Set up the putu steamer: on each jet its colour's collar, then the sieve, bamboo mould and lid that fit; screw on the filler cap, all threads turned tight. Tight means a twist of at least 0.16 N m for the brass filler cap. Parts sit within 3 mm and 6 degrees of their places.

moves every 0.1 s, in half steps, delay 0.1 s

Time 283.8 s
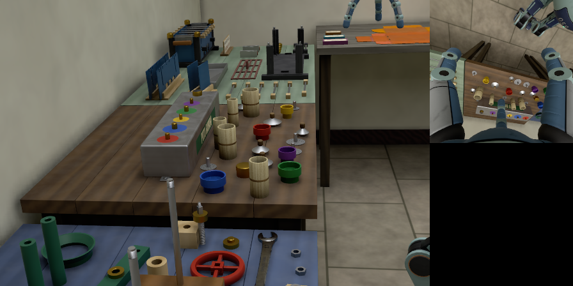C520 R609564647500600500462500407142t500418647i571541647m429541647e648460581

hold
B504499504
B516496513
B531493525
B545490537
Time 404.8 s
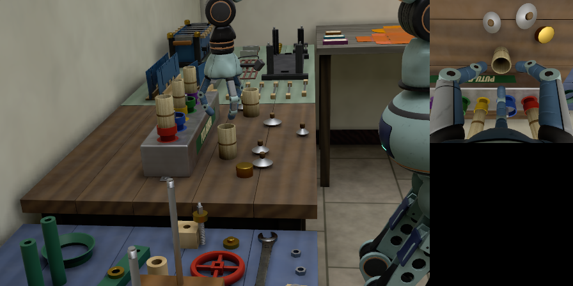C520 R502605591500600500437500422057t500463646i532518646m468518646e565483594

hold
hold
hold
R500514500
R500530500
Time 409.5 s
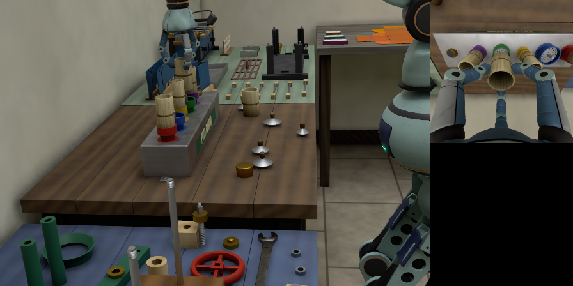C520 R474582628500600500437500422041t500471646i525514645m476514646e556495610

R500532500
R500526500
R500520500
R500518500
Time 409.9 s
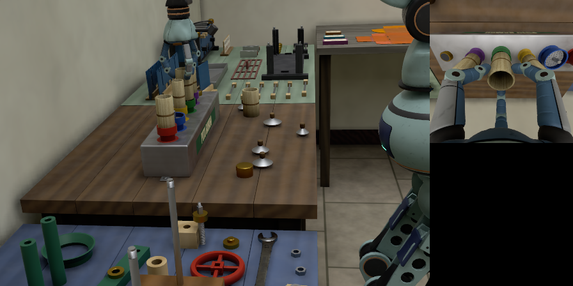C520 R474589628500600500437500422041t500471646i525514645m476514646e554497610

R500516500
hold
R500502500
hold
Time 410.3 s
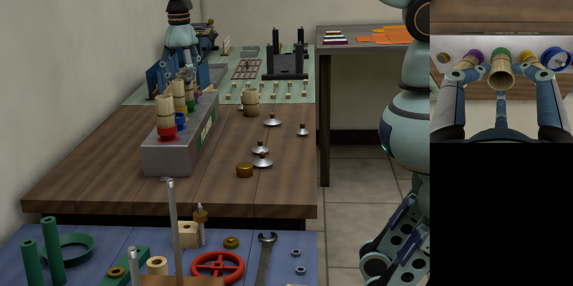C520 R474592628500600500437500422041t500471646i525514645m476514646e553498610

hold
Rt500506498i492496497m507495497
Rt500499500i499500500m501500500
Rt500498500i502501500m498501500
Rt500496500i504502500m497502500
Rt500492500i507504500m492504500
Ri507504500m492505500
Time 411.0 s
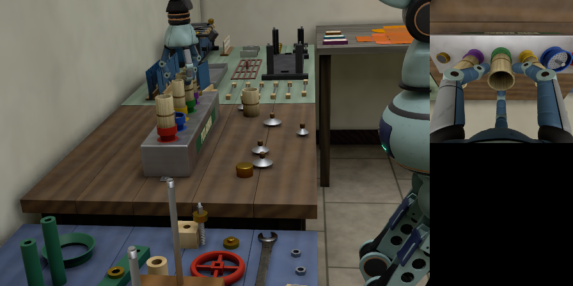C520 R474592628500600500437500422046t500469646i527515646m473515646e553498610

Rt500495501i505503501m494503501
R500500500
R500494500
R500480500
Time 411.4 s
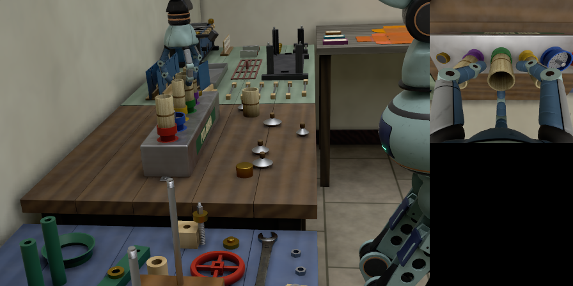C520 R474592628500600500437500422062t500461646i533519646m466519647e553498610

R503456503
R509430508
R526428525
R552450551
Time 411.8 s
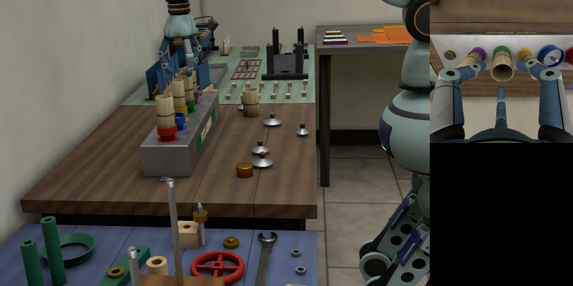C520 R475583629500600500437499422062t500461647i534519647m466519647e556494610

R570486568
R574516574
R573538572
R572552571
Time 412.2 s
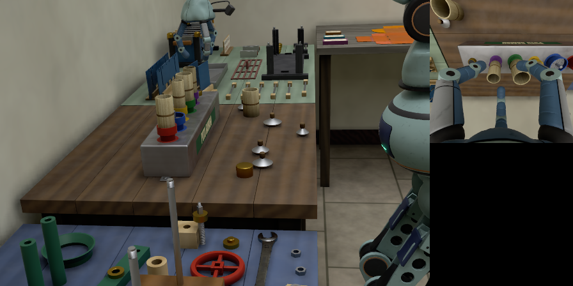C520 R488578642499600499437499422062t500461647i534519647m466519647e565486615

R572556569
R570558568
R570560568
R568560565
